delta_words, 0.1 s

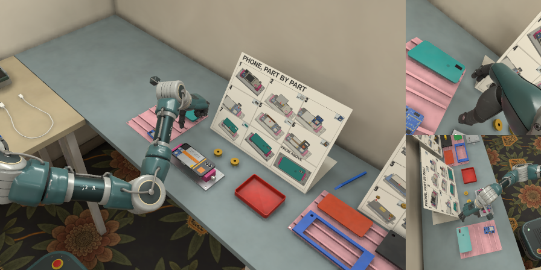R -34 905 990, -2 100 6, 70 -3 71, 84, tips 15 -3 124, 24 96 126, 6 96 125, -10 41 66, -22 39 60. Base. Camera 1798, 0 71 71, 100 0 0

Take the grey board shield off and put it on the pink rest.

R right 12 up 2 near 55 tipnear 1 open 1t500500500i500500500m500500500r500500499l500500500 B500500500
